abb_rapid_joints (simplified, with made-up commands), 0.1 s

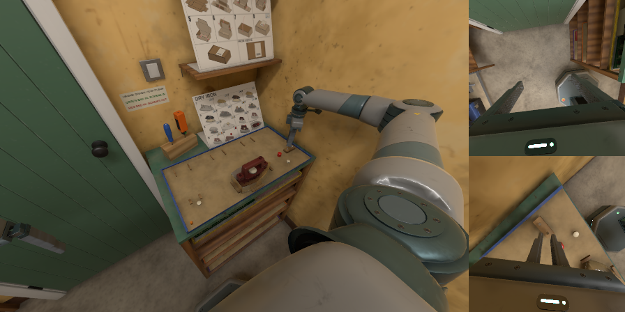R joints 76 82 -85 86 89 -82 -37, 499 -665 76, -1 0 -100, -66 75 1, 20. L joints 74 63 -71 122 87 -98 57, 496 344 143, 0 0 -100, 0 -100 0, 128. Torso joints 733. Base. Head -34 44. Camera 122 -47 621, 59 -40 -70, -56 -83 0
T_ROB_R: MoveAbsJ [76.1,81.6,-84.8,86.1,88.7,-81.5,-37.0], v10, fine, tool0;
T_ROB_R: g_MoveTo 20.3;
T_ROB_L: MoveAbsJ [74.3,63.2,-71.0,121.9,86.6,-97.8,57.3], v10, fine, tool0;
T_ROB_L: g_MoveTo 128.0;
Set_torso [732.6];
Set_base [0.0,0.0,0.0];
Set_head [-34.2,44.3];

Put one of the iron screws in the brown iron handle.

T_ROB_R: MoveAbsJ [75.0,81.5,-85.1,85.9,88.5,-79.8,-37.1], v100, fine, tool0;
Set_base [-0.1,0.0,0.0];
